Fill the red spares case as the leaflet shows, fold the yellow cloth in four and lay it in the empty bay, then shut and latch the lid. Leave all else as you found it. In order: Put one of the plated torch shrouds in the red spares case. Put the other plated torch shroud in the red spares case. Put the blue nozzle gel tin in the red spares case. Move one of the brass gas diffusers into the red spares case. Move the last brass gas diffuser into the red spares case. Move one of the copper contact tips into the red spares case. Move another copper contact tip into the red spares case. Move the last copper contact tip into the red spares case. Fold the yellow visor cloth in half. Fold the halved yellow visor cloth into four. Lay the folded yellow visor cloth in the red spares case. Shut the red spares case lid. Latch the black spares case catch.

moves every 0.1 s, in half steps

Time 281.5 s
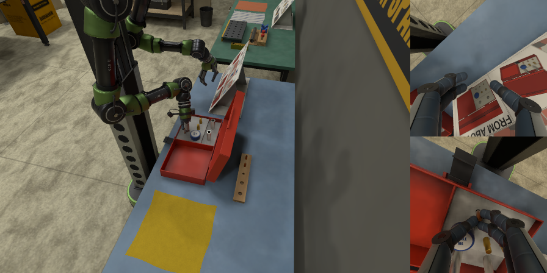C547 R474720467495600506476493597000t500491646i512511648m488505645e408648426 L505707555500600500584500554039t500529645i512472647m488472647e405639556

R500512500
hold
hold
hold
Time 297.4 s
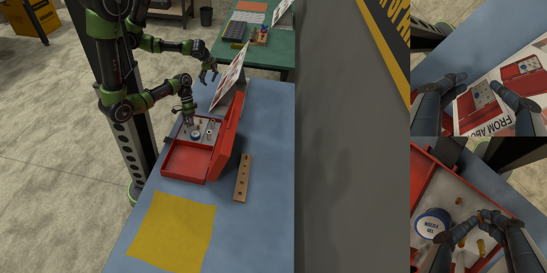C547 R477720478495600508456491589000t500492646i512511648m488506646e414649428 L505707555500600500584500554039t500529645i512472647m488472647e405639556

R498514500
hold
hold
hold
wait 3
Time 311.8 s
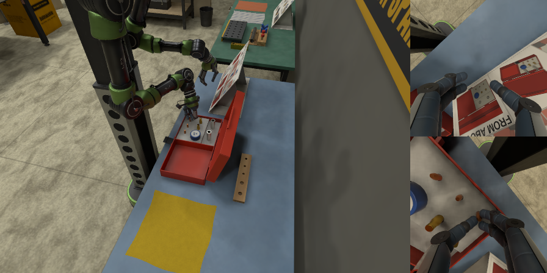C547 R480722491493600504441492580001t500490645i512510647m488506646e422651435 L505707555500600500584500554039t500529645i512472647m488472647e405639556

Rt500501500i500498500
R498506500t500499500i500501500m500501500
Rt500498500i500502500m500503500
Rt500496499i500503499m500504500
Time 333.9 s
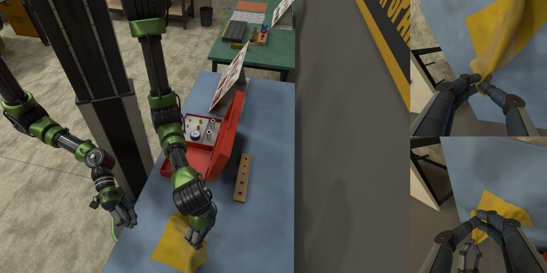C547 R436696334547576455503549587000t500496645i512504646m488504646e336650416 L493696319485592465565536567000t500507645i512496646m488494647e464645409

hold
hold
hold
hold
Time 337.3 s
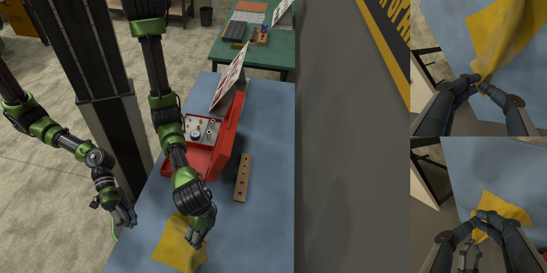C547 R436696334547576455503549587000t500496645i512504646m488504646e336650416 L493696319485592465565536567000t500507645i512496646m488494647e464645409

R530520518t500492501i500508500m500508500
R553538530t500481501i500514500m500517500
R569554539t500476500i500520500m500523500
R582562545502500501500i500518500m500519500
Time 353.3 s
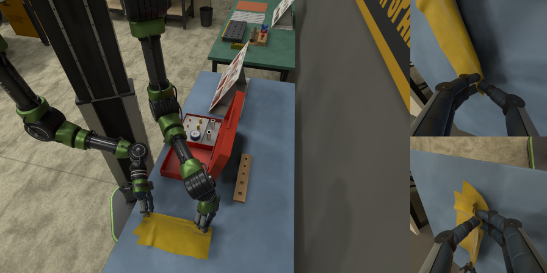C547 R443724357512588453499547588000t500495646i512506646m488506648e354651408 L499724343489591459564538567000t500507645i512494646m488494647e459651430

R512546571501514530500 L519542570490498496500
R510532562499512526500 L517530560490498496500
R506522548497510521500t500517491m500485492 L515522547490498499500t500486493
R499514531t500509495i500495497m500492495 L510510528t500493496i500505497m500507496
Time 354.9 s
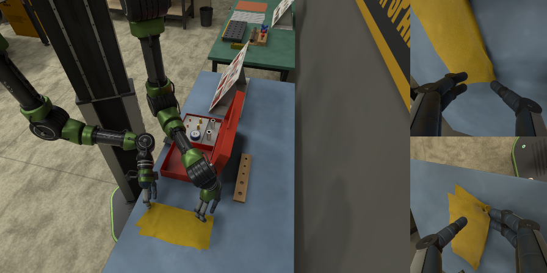C547 R442721368506592461498539592039t500471645i512528646m488528647e358651408 L500721354489593465567533567040t500529645i512472647m488472647e455651438

R418478466521494521500 L425478467514534512500
R396496455521496537500 L403496455510546516500
R383502448523496544500 L387502449507554519500
R376502447526494544500 L376502447506562521500
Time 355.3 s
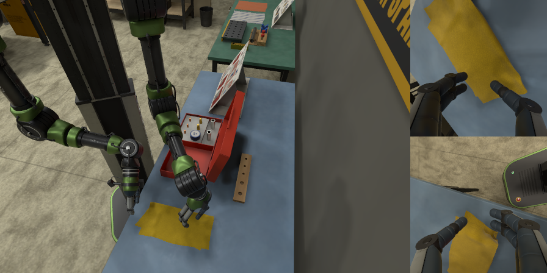C547 R425720361488596474489525596040t500471645i512528646m488528647e348651409 L484720346472593476579536549040t500529645i512472647m488472647e457651433

R373500450527494539500 L369500449504566520500
R375498455526494534500 L364500455503572518500
R378498457527494527500 L361500458500574516500
R382498458527494521500 L360500463497578516500
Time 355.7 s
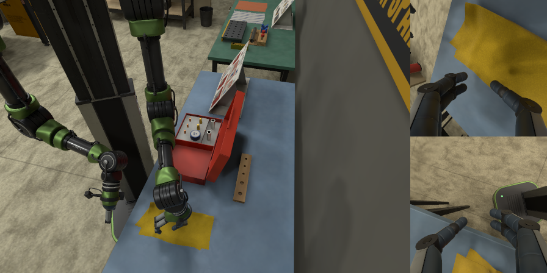C547 R404720353471595489482506598040t500471645i512528646m488528647e341651412 L460720339457590493589544514040t500529645i512472647m488472647e457650426

R387498459527496515500 L360500466494582513500
R391498463525500508500 L359500470491586511500
R396498465520502501500 L359502473489588509500
R400498468517506496500 L359502475486590507500
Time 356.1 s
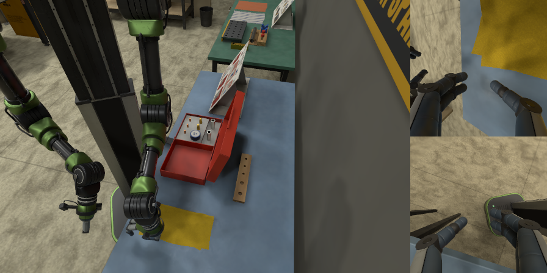C547 R385720346467594503482490598040t500471645i512528646m488528647e337650418 L437720334453587513582549469040t500529645i512472647m488472647e453649418

R404500470512508492500 L361504480483590504500
R412500471508512488500 L366504484480590501500
R415502473505514486500 L368504483476588500500
R420502473499518483500 L373504484474586499500
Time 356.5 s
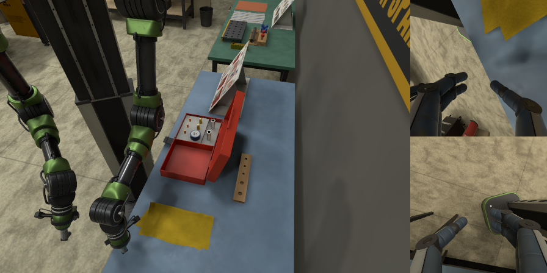C547 R370721341475596511488486598040t500471645i512528646m488528647e338649425 L414721331463589526553543427040t500529645i512472647m488472647e447646412

R422502474497520482500 L374504486470586498500
R423502475493524481500 L374502486469584496500
R425500474492528479500 L374502489466582497500
R426500475487532478500 L373498487463580494500
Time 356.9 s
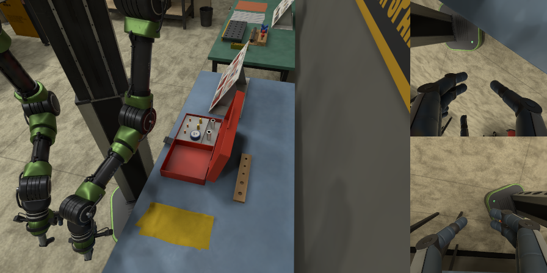C547 R358721337489599510501490599040t500471645i512528646m488528647e342648430 L393722328478594524511527404040t500529645i512472647m488472647e440644408

R428498477486534480500 L376496490460578494500
R428498479483534483500 L378492491460574494500
R434496482483532483500 L386492494461566496500
R445496487485526487500 L409492495469552496500
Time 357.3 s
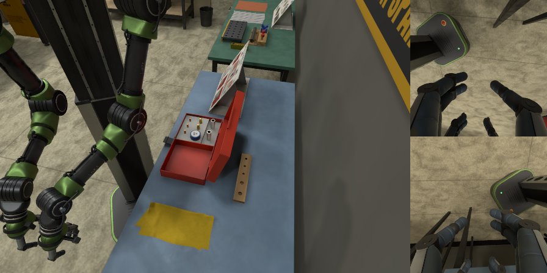C547 R346721333502600503520497598040t500471645i512528646m488528647e348648433 L373721326489599509470506405040t500529645i512472647m488472647e432642407

R461496490489520491500 L435492499477538499500
R478498494493512496500 L463494500487522499500
hold
hold
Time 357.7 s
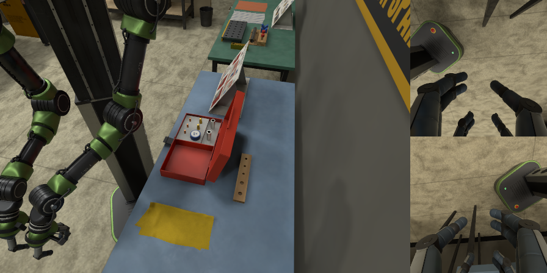C547 R342721331505600499526500596040t500471645i512528646m488528647e350648434 L366721325491600503458499409040t500529645i512472647m488472647e428641406

L502498501499500502500
R502498504500500500500
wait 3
L502500504
R506498502 L505500504
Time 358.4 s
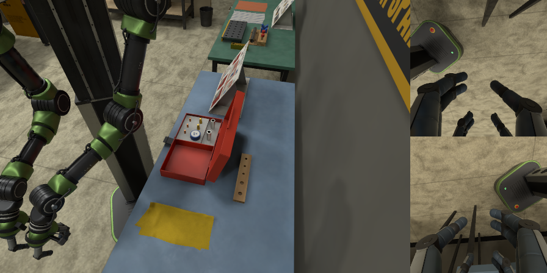C547 R342721332505600499527500596040t500471645i512528646m488528647e350648434 L366721325491600503458499409040t500529645i512472647m488472647e428641406

hold
hold
hold
hold
B500500501
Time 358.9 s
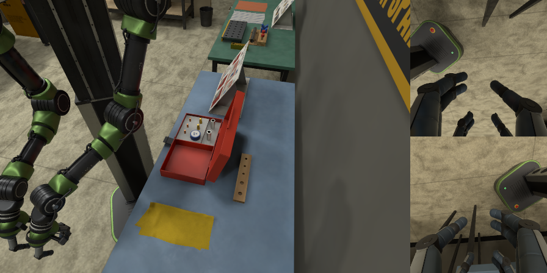C547 R343721332505600499527500596040t500471645i512528646m488528647e350648434 L367721325491600503458499409040t500529645i512472647m488472647e429641407

B500498506
B499495513
B499493520
L500498503 B499491527
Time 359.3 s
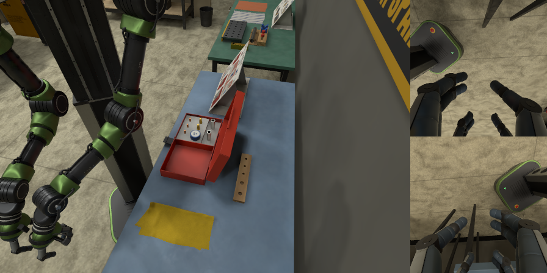C547 R345721329505600499522500597040t500471645i512528646m488528647e349648432 L370721324491600502462498407040t500529645i512472647m488472647e428641408

B499488534
B498486541
B498484547
B498482552
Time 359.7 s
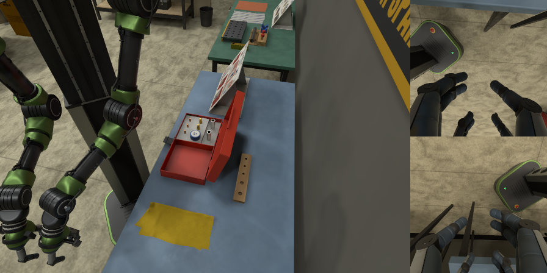C547 R354721322505600499510500599040t500471645i512528646m488528647e345648426 L379721320490600501474499403040t500529645i512472647m488472647e427641411

B499480558
B499478563
B498477568
B498475572
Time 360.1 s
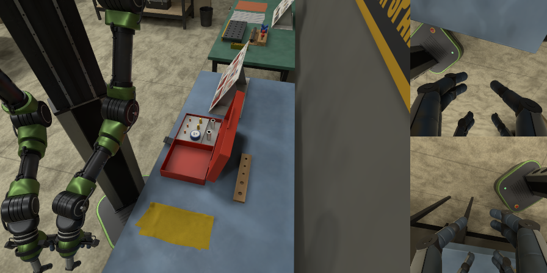C547 R369721314505600500491500600040t500471645i512528646m488528647e340648415 L393721317490600499493499400040t500529645i512472647m488472647e424641414

B498474576
B498472579
B498472582
B498471584
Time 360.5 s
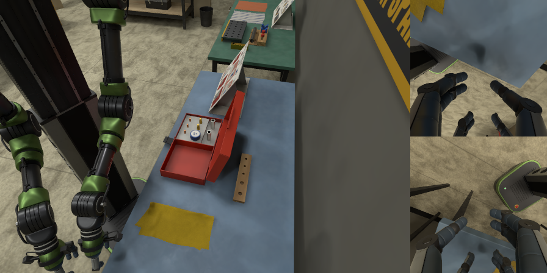C547 R388721309505600501468500595040t500471645i512528646m488528647e337648400 L412721317491600497516499401040t500529645i512472647m488472647e418641419

B498471586
B498470587
B498470588
B498470587
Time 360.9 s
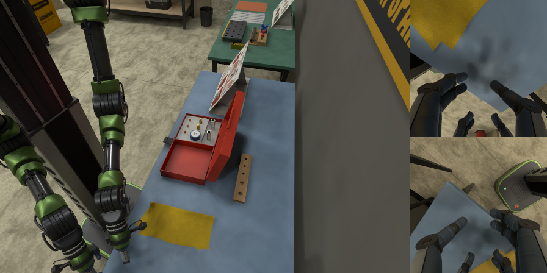C547 R411721308504600503445500584040t500471645i512528646m488528647e338648383 L431721322492600495541499409040t500529645i512472647m488472647e412641422

B498470586
B498470585
B498471584
B499472581
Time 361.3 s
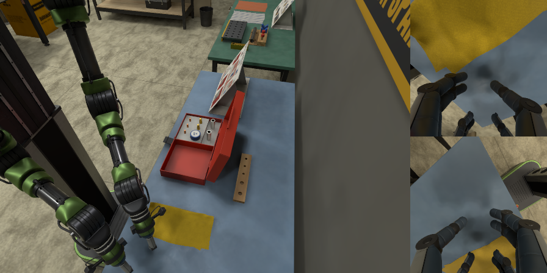C547 R432721312503600503426500567040t500471645i512528646m488528647e343648367 L448721331493600493562499421040t500529645i512472647m488472647e405641423

B499473578
B498475575
B498476571
B498477566
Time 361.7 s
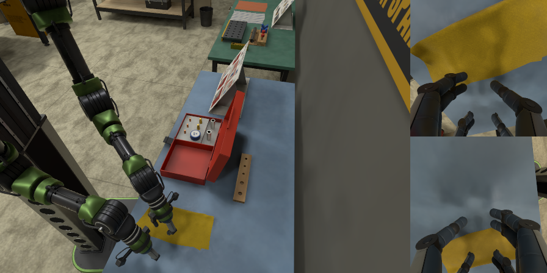C547 R449721320502600504413500550040t500471645i512528646m488528647e351648355 L461721342495600492577499437040t500529645i512472647m488472647e399641423

B498479561
B498481556
B499483550
B499485544
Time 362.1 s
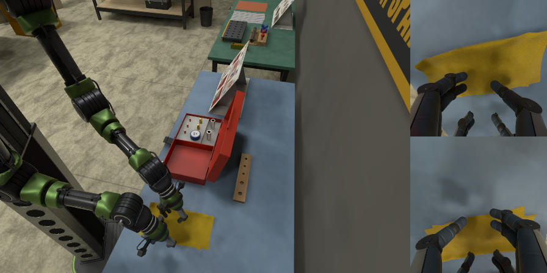C547 R460721328502600504407500536040t500471645i512528646m488528647e358648347 L469721352496600491586499450040t500529645i512472647m488472647e394641422

B499487537
B498489531
B499492524
B499494518
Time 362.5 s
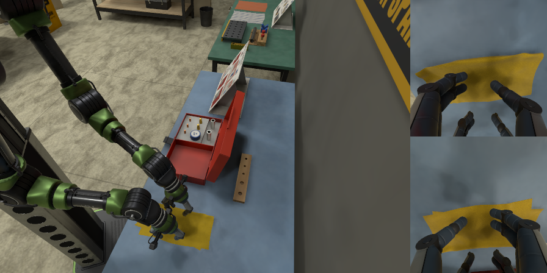C547 R466721334501600505404500528040t500471645i512528646m488528647e363648343 L472721358497600491590499457040t500529645i512472647m488472647e392641421

B500496511
hold
hold
hold
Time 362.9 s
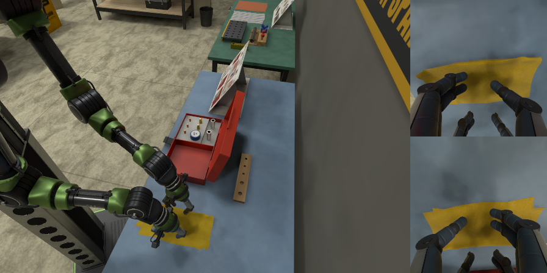C547 R467721335501600505404500526040t500471645i512528646m488528647e364648342 L473721359497600491591499458040t500529645i512472647m488472647e391641421

hold
hold
R480502504t500501500m500499500
R462506510497500500500t500504499i500497499m500497499
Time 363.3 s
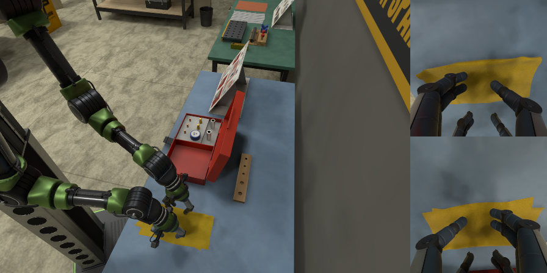C547 R466721335501600505404500526039t500471645i512528646m488528647e364648342 L473721359497600491591499458040t500529645i512472647m488472647e391641421

R436512516t500502500i500498500m500498500
R416516520496500502500t500504500i500497500m500497500
R401520522496500502500t500499501i500501501m500501501
R399520521496498502500i500500501m500500501
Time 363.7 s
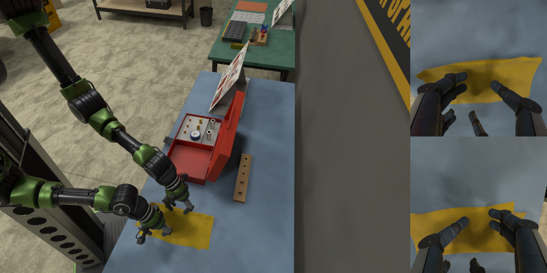C547 R452724338501600502404500526035t500474645i512526646m488526647e354644340 L473721359497600491591499458040t500529645i512472647m488472647e391641421

R415522518496498502500m500501500
R434524514t500499500
R460526510497500500500
R476528506
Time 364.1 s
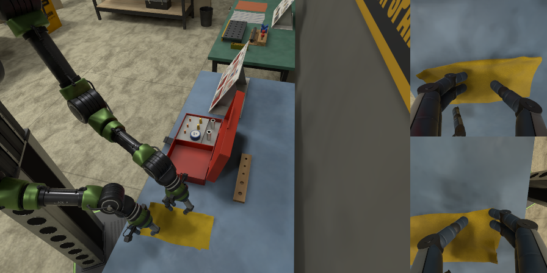C547 R442728340500600500403500526036t500473646i512526647m488526647e345640335 L473721359497600491591499458040t500529645i512472647m488472647e391641421

R489530504
R496528502
hold
R499508502
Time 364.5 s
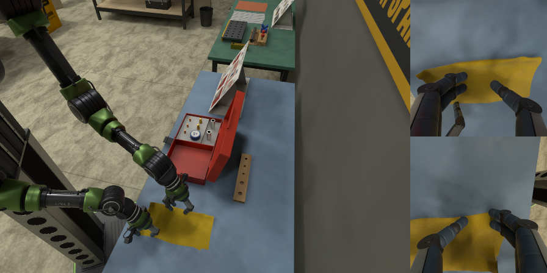C547 R441732340500600500403500526036t500473646i512526647m488526646e346640335 L473721359497600491591499458040t500529645i512472647m488472647e391641421

Rt500505500i500495500m500496500
Ri500495500
Rt500505500i500495500m500496500
Rt500505500i500495500m500496500
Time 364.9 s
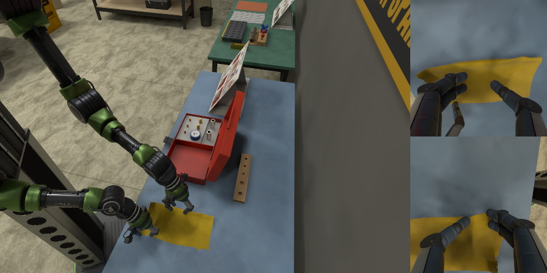C547 R441732340500600500403500526028t500477646i512521646m488523646e346640335 L473721359497600491591499458040t500529645i512472647m488472647e391641421

Rt500505500i500495500m500496500
Rt500505500m500496500
Rt500505500i500496501m500496501
Rt500505500i500496501m500496501
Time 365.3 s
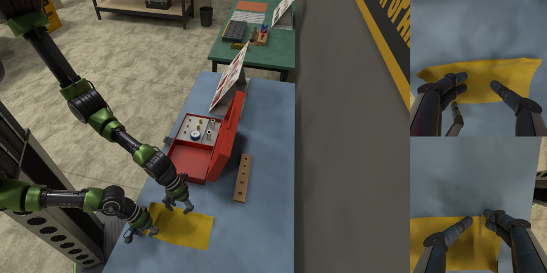C547 R441732340500600500403500526019t500482646i512516647m488518646e346640335 L473721359497600491591499458040t500529645i512472647m488472647e391641421

Rt500505500i500495500m500496500
Rt500506500i500495500m500495500
Rt500505500i500495500m500495500
Rt500505500i500495500
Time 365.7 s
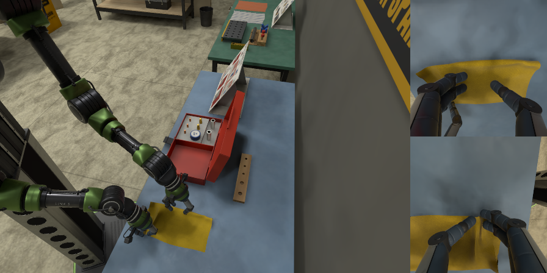C547 R441732340500600500403500526007t500487646i512511647m488513646e346640335 L473721359497600491591499458040t500529645i512472647m488472647e391641421

Rt500506500i500495500m500496500
Ri500495500m500495500
Rt500506500i500495500
Rt500506500i500495500m500495500
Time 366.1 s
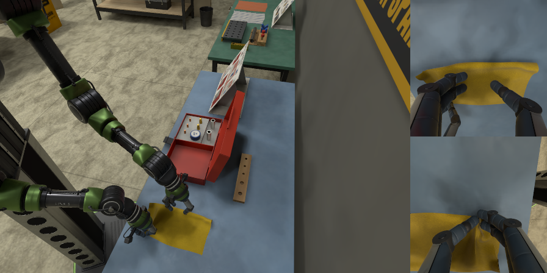C547 R441732340500600500403500526000t500492646i512506647m488509647e346640335 L473721359497600491591499458040t500529645i512472647m488472647e391641421

Rt500506500i500495500m500495500
Rt500506500i500494500m500495500
Rt500502499m500494500
Ri500498498m500493499
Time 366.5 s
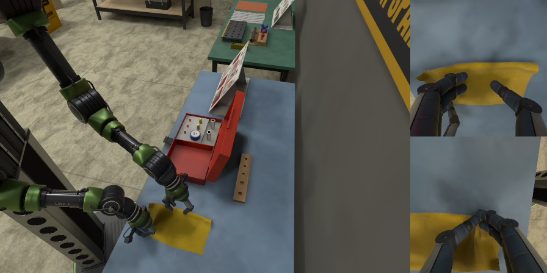C547 R441732340500600500403500526000t500493647i512504648m488507648e346640335 L473721359497600491591498458040t500529645i512472647m488472647e391641421

Rt500508497i500494497m500495498
Rt500515494i500490496m500492496
Rt500520491i500486494m500488494
Rt500521489i500486493m500486493
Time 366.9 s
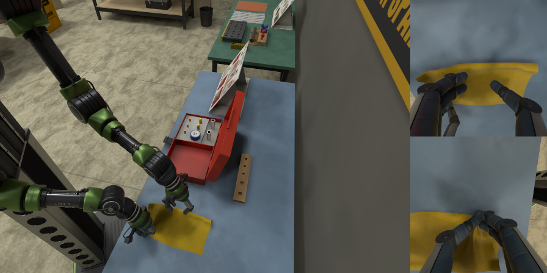C547 R441732340500600500403500526000t500495647i512501647m488507648e346640335 L473721359497600491591499458040t500529645i512472647m488472647e391641421

R496504502m500485493
R493496508500504500500
R492488512500508500500t500519490
R491484519500510500500
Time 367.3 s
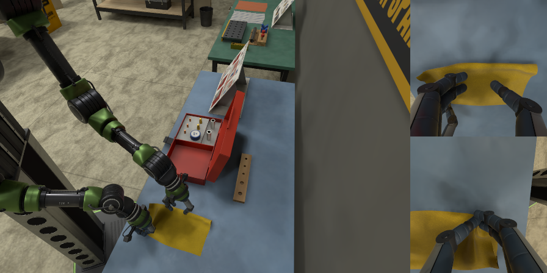C547 R441731341500600500404500528000t500495646i512500646m488507647e346640333 L473721359497600491591499458040t500529645i512472647m488472647e391641421

R493484520500512500500
R493492523500512500500
R493502523500512500500
R493508520500510500500
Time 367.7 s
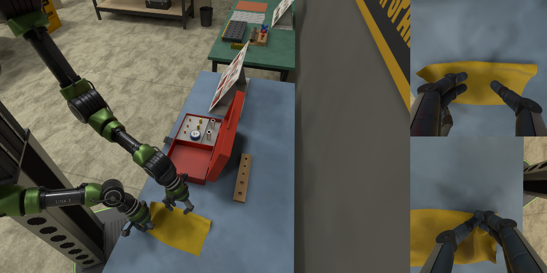C547 R440730345500600500406500535000t500495646i512500646m488507647e347640327 L473721359497600491591499458040t500529645i512472647m488472647e391641421

R494510519500510500500t500518490i500489494m500486493
Rt500510493i500496496m500492495
Rt500495498i500509500m500504498
Rt500486499i500518500m500512499
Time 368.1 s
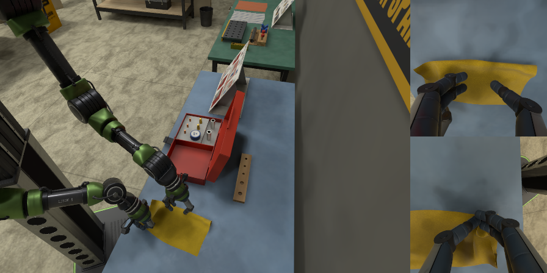C547 R440731346500600500408500538000t500494644i512504645m488508646e349641324 L473721359497600491591499458040t500529645i512472647m488472647e391641421

Rt500483500i500517501m500513500
Rt500486501i500514501
Rt500493501
Rt500498500
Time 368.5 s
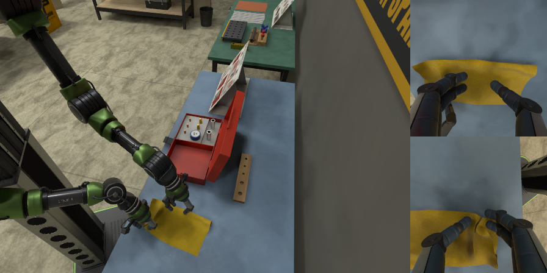C547 R439731347500600500408500538024t500479645i512519647m488520646e349641324 L473721359497600491591499458040t500529645i512472647m488472647e391641421

R497496500t500496500i500505500m500504500
R494480500500498500500t500492500i500508500m500508500
R496462499500496500500
R504444493500494500500
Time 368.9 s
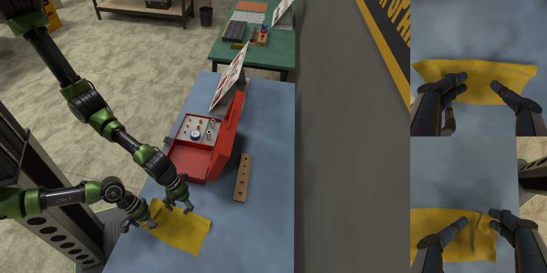C547 R439728346500600500407500537038t500472645i512526647m488527646e348640324 L473721359497600491591499458040t500529645i512472647m488472647e391641421

R518438486500492500500
R548452476503490500500
R576472468504488498500
R597490460505488497500
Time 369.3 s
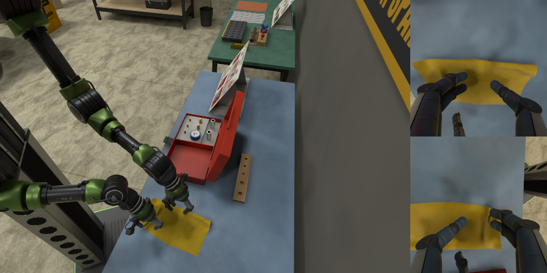C547 R448721342500600502405499531040t500471645i512528647m488528646e348641332 L473721359497600491591498458040t500529645i512472647m488472647e391641421

R604496458504490495500
R590498462503492497500
R566498470501494498500
R534498482
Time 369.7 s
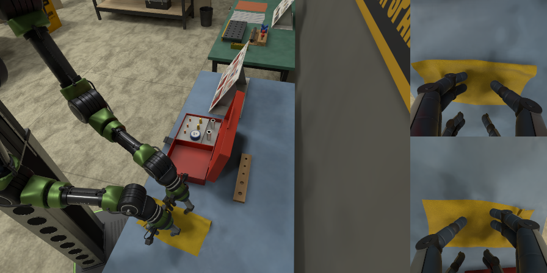C547 R462721336501600504404500527040t500471645i512528647m488528646e359646341 L473721359497600491591499458040t500529645i512472647m488472647e391641421

hold
hold
R497498503
hold
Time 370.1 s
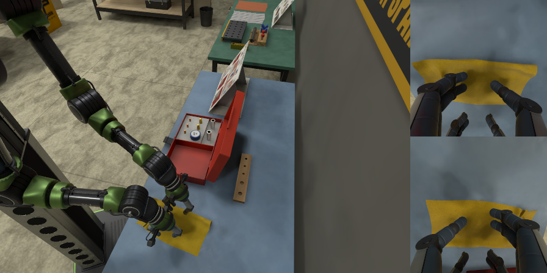C547 R463721335501600504404500527040t500471645i512528647m488528646e361647342 L473721359497600491591499458040t500529645i512472647m488472647e391641421

hold
R496510505501498498500 L497510503
R493524508501496498500 L495522506502500501500
R489538512 L493538508
